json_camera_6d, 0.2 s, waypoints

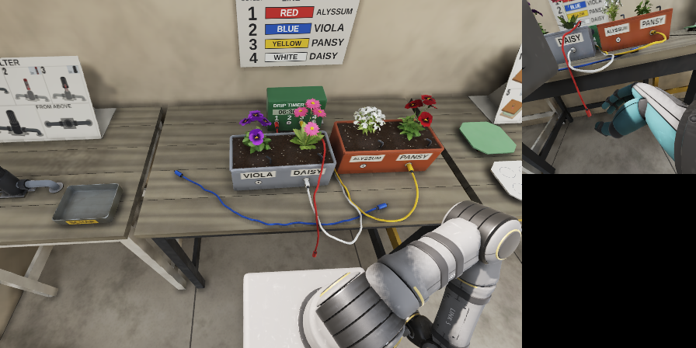R 285 322 711, -77 9 63, 36 -75 55, 24, tips 12 21 104, 20 58 106, 6 58 105. Base. Head -3 53. Camera 1557, 0 -60 -80
{"arm": {"position": [0.285, 0.322, 0.711], "rotation": [-0.526, -0.653, -0.545, 0.360, -0.751, 0.553], "gripper": 0.024, "thumb": [0.012, 0.021, 0.104], "index": [0.020, 0.058, 0.106], "middle": [0.006, 0.058, 0.105]}, "base": [0.000, 0.000, 0.000], "head": [-0.050, 0.932]}

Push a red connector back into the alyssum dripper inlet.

{"arm": {"position": [0.282, 0.319, 0.724], "rotation": [-0.507, -0.653, -0.562, 0.344, -0.751, 0.563], "gripper": 0.025, "thumb": [0.012, 0.021, 0.104], "index": [0.020, 0.058, 0.105], "middle": [0.006, 0.058, 0.105]}, "base": [0.000, 0.000, 0.000], "head": [-0.050, 0.931]}
